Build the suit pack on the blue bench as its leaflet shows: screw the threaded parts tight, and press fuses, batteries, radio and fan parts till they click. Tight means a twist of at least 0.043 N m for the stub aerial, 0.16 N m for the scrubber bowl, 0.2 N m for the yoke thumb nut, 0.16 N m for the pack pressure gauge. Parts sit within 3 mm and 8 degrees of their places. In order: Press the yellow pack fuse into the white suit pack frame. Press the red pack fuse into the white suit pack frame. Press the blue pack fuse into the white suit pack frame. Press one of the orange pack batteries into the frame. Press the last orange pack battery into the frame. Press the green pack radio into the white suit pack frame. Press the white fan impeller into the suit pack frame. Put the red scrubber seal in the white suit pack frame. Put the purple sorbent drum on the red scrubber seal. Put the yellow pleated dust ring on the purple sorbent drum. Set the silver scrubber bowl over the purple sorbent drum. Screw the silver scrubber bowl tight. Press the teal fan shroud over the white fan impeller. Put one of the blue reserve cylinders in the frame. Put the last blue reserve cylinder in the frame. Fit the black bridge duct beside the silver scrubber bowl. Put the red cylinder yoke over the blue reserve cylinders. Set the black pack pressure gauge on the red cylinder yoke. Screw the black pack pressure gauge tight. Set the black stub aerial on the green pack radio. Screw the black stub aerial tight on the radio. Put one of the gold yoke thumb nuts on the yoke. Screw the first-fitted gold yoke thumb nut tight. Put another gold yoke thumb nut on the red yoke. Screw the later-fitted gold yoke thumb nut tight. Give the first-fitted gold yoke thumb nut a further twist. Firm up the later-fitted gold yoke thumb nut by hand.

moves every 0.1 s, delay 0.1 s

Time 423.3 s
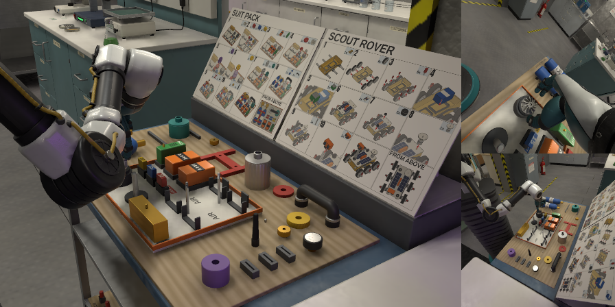C524 R435614506503600496426505567054t515512624i524581626m506581625r490540566l479539560e443582416

hold
R499496501500501500500t500498500i500502500m500502500
R501484513500506500500
R504473527500512500500
R506479540501516500500
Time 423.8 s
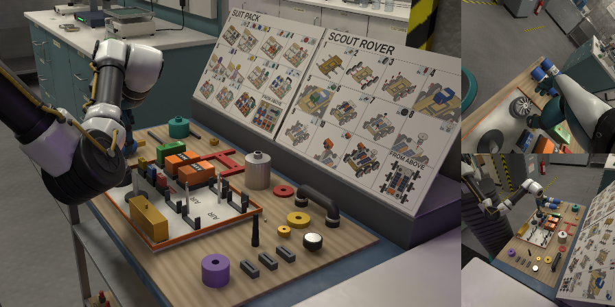C524 R436610510503600496430504571057t515511624i524583626m506583625r490540566l479539560e443582418

R511491547501519500500
R522498542501522500500
R534499530501525500500
R545499508501525499500
